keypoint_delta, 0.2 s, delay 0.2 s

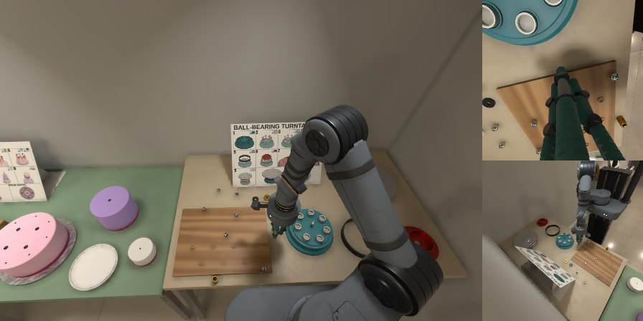R 132 795 377, -1 100 1, 53 1 -85, 18. Base. Camera 878, 0 73 68, 100 0 0

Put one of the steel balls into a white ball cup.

R576483528505499495499499505 B500500500
